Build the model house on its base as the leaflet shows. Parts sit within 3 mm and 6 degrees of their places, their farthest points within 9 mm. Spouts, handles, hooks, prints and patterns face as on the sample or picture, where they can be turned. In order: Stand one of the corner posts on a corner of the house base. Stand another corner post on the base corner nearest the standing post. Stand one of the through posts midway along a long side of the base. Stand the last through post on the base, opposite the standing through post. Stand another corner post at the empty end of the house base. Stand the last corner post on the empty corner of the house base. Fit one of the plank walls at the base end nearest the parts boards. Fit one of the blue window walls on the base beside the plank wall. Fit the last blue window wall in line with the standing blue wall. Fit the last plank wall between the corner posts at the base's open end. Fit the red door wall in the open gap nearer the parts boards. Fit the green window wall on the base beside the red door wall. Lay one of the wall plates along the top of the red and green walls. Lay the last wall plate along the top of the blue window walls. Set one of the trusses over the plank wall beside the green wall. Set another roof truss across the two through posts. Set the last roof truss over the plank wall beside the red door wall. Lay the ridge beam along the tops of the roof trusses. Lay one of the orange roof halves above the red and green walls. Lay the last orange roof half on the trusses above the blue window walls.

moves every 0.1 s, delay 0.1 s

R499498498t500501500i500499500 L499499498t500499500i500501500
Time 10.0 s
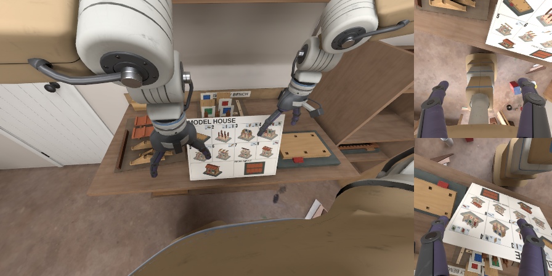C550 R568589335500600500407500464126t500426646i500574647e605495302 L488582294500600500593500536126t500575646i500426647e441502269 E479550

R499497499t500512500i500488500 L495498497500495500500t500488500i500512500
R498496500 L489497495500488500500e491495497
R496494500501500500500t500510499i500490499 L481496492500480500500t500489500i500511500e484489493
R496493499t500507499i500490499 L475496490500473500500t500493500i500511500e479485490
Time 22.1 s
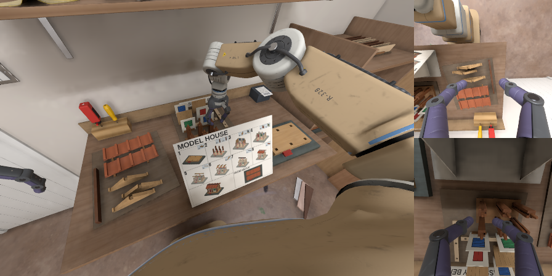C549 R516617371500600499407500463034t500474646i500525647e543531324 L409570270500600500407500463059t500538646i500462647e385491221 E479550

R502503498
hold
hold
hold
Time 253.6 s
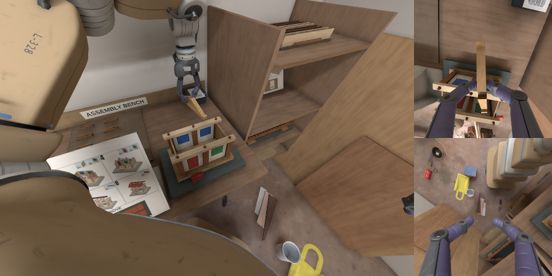C549 R600566261499600499410500543034t500475646i500525647e625494213 L490579364499600498580503560009t500511645i500485646e457502322 E525550

L547501468499512499500
L546503469499511499500
L538504473499508500500
L528505479499505500500
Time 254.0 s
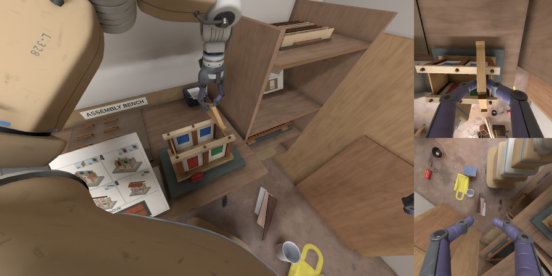C549 R600566261499600499410500543034t500475646i500525647e625494213 L510579351498600497589503546009t500511645i500485646e469501317 E525550

L515510488
L504513495500501499500
L499509499
hold
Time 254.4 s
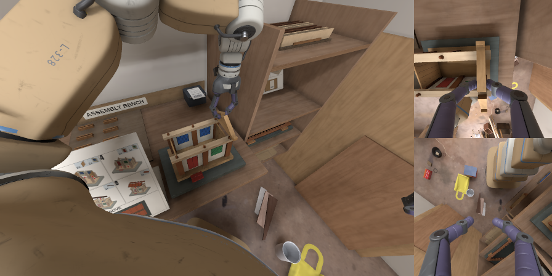C549 R600566261499600499410500543034t500475646i500525647e625493213 L518584346497600496591504541009t500511645i500485646e475504315 E525550

hold
hold
L498499499
hold
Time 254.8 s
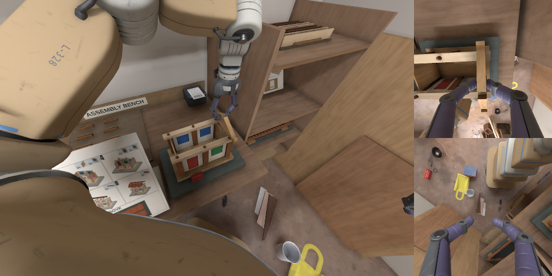C549 R600566261499600499410500543034t500475646i500525647e625494213 L519584346498600496591504541009t500511645i500485646e475505316 E525550

L496500500
L496500501
L497500500
hold
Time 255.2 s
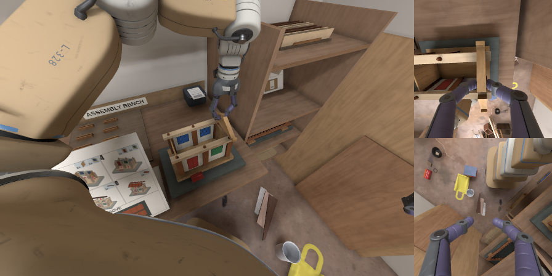C549 R600566261499600499410500543034t500475646i500525647e625494213 L518585346498600496591504541009t500511645i500485646e475505316 E525550

hold
L498502498499499499500
L497506498
L497508498
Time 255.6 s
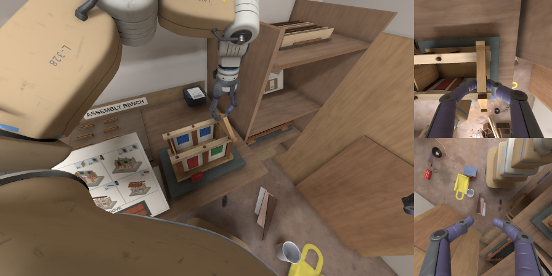C549 R600566261499600499410500543034t500475646i500525647e625494213 L518586346498600496591503542009t500511645i500485646e474505316 E525550

L498507499i500540473
L499507499
L498508498
L498506498
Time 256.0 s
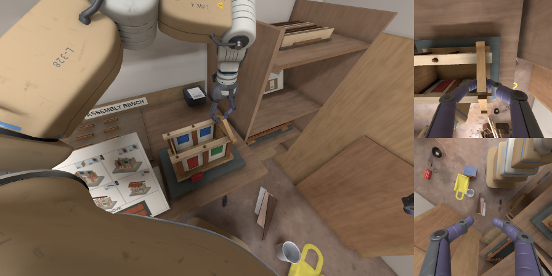C549 R600566261499600499410500543034t500475646i500525647e625494213 L518589346498600496591503542009t500511645i500486646e474507318 E525550

hold
hold
L498501498t500488495i500522490
L498499498t500501500i500501500
Lt500502500i500498500
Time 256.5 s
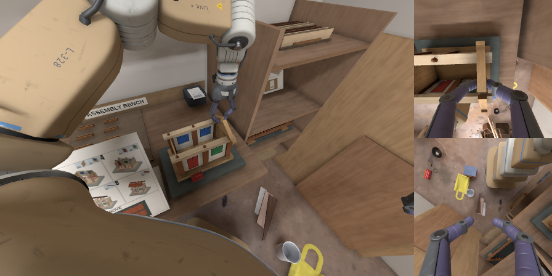C549 R600566261499600499410500543034t500475646i500525647e625494213 L518589346499600496591503542010t500512645i500485646e473507318 E525550

L498498499t500503500i500496500
L498490499t500507500i500494500
L498480499t500509500i500494500
L496477499t500506500i500497500
